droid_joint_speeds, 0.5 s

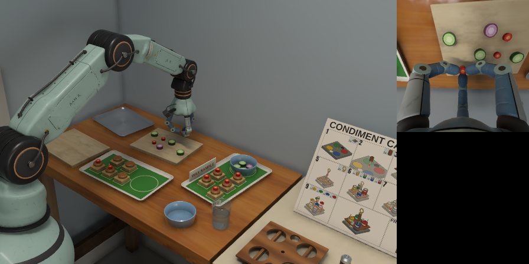R joints 1 46 65 0 59 -61, 612 -17 868, 0 0 -100, 51 86 0, 10, tips 0 -15 132, 13 7 132, -8 5 131. Torso joints 236. Base. Camera -535 -900 1663, 72 51 -48, 59 -81 3

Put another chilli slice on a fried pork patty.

[-0.04, -0.59, 1.12, -0.01, -0.53, 0.04, 1.00, 0.000, 0.005, -0.002, -0.005, -0.003, -0.003, 0.004, -0.003, -0.002, 0.000, 0.000, 0.000, 0.000]
